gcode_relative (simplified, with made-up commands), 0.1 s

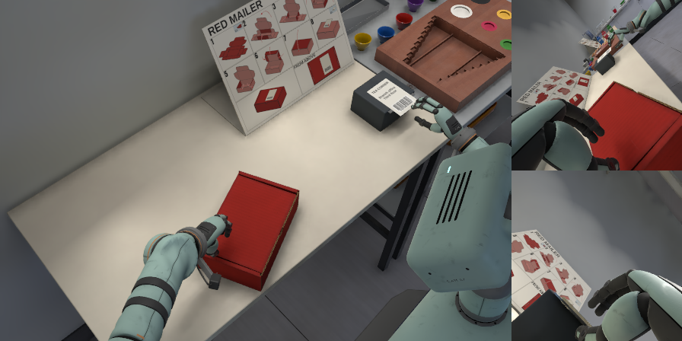R 434 -521 78, 90 -7 -42, 42 -3 91, 24, tips 13 21 104, 18 58 105, 3 58 105. L 506 96 124, 6 -20 -98, -30 93 -21, 30, tips 13 -18 104, 17 -61 105, 4 -61 105. Base. Camera 55 438 1116, 42 -42 -80, -72 -70 -1

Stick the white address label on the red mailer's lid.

T1 G91 G1 X6.6 Y-0.9 Z0.2 A0.0 B0.0 C0.0 S24.3
T2 G91 G1 X0.0 Y0.0 Z0.0 A0.0 B0.0 C0.0 S30.1
